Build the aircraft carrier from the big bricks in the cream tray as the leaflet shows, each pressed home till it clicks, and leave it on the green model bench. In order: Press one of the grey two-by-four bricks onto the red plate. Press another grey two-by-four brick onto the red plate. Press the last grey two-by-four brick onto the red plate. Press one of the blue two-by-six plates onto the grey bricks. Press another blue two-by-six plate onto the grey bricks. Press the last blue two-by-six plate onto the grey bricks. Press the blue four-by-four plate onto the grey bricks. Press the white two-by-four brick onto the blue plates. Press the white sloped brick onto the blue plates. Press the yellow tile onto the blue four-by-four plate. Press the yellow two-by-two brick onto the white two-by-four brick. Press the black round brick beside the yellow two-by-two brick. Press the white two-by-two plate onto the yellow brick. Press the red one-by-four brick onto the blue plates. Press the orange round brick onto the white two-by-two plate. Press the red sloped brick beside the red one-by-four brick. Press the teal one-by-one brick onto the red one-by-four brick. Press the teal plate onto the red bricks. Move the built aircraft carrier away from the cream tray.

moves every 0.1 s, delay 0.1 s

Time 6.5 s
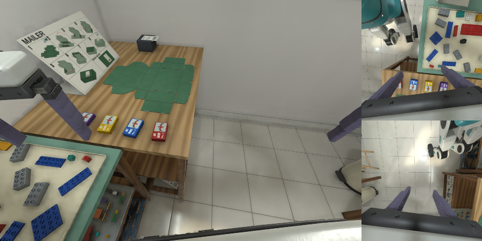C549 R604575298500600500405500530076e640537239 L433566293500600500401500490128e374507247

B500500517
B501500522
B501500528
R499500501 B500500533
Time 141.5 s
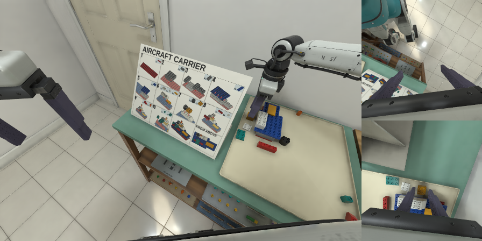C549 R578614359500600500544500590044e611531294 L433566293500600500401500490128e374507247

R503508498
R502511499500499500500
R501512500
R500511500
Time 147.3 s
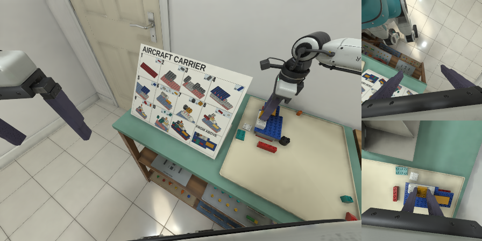C549 R584608349500600500546500589031e621528284 L433566293500600500401500490128e374507247

hold
hold
R500498500
R500491500
R502484497
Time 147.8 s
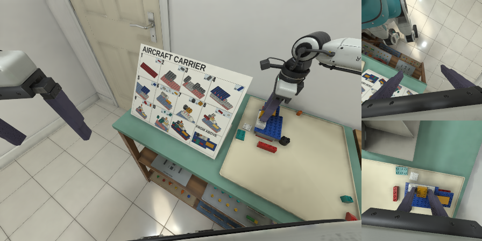C549 R584608349500600500546500589045e621528284 L433566293500600500401500490128e374507247

R508479490500501500500
R515483482500503500500
R521499473500504500500
R525514468499505500500
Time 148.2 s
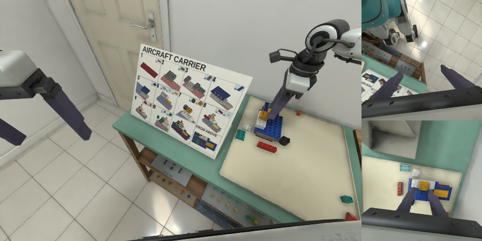C549 R588600344500600501548499588045e625527279 L433566293500600500401500490128e374507247

R524520468499505500500
R521520473500505500500
R517519478500504500500
R512517484
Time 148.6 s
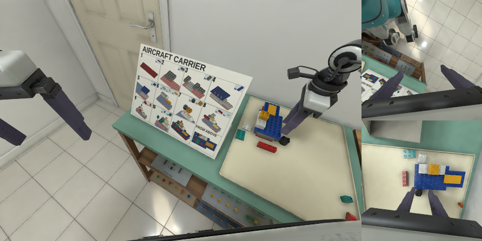C549 R598607331500600501555499584045e633531265 L433566293500600500401500490128e374507247

R507514492499501500500
R503510497
R500505499
hold
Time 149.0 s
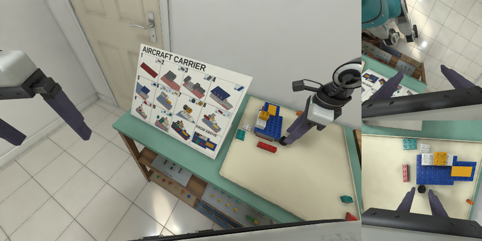C549 R602613327500600500557500582045e635533261 L433566293500600500401500490128e374507246

R500500500
hold
hold
R500509501
R499518501
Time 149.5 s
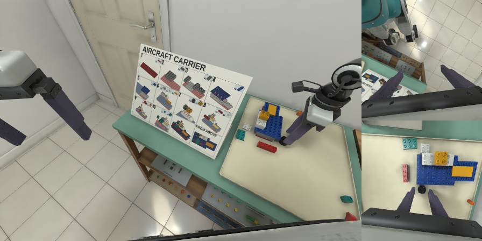C549 R602614327500600500557500582045e635533261 L433566293500600500401500490128e374507247

R500518500500501500500
R500511500
R500505500
hold
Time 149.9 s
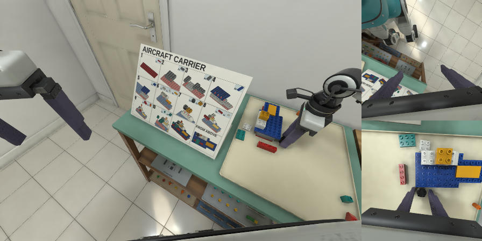C549 R602621327500600500557500582045e634534262 L433566293500600500401500490128e374507247

hold
hold
hold
R500500500500500500475
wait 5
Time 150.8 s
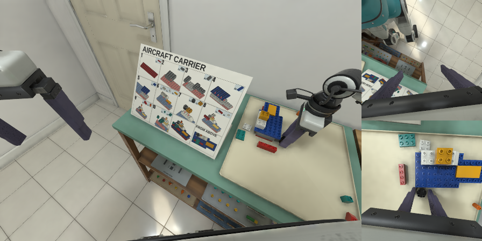C549 R602621327500600500557500582031e634534262 L433566293500600500401500490128e374507247

hold
hold
R500495500
R500487500
R497479498500504500500
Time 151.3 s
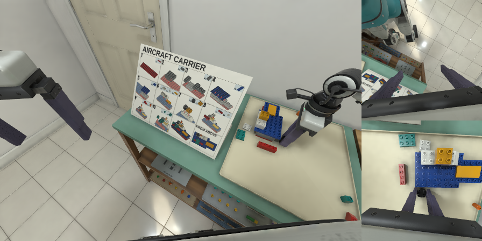C549 R602620327500600500557500582030e635534262 L433566293500600500401500490128e374507246

R494473496500511500500
R489474493500518500500
R484480490499525500500
R481487490499529500500e499494500
